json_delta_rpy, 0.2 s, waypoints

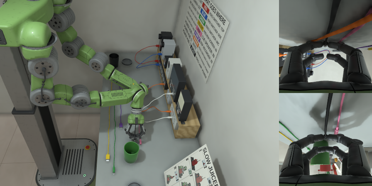R 489 -233 41, -2 -53 -85, 100 -4 0, 6, tips 19 -10 130, 18 12 130, -18 5 132, -18 -5 131. L 556 230 17, 9 79 -60, -99 11 0, 9, tips 18 12 130, 18 -13 131, -18 -11 130, -18 11 131. Base. Camera 366 -958 1070, 12 73 -68, 99 -8 9

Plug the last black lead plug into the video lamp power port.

{"right": {"position": {"x": 0.3, "y": 0.4, "z": -0.7}, "grip": 0.00, "thumb": {"thumb_x": -0.1, "thumb_y": 7.3, "thumb_z": -4.4}, "index": {"index_x": 2.0, "index_y": -12.0, "index_z": -7.0}, "middle": {"middle_x": 0.0, "middle_y": -14.3, "middle_z": -9.5}, "ring": {"ring_x": 0.0, "ring_y": 14.1, "ring_z": -8.4}}, "left": {"position": {"x": -0.5, "y": 0.3, "z": -1.5}, "rotation": {"roll": -0.1, "pitch": 0.2, "yaw": -0.1}, "grip": 0.09, "thumb": {"thumb_x": 0.0, "thumb_y": 2.1, "thumb_z": -0.1}, "index": {"index_x": 0.0, "index_y": 0.0, "index_z": -1.0}, "middle": {"middle_x": 0.0, "middle_y": 5.0, "middle_z": 0.0}, "ring": {"ring_x": 0.0, "ring_y": -5.0, "ring_z": 0.0}}, "base": {"forward": 0.1, "left": -0.1, "turn_left": 0.0}}
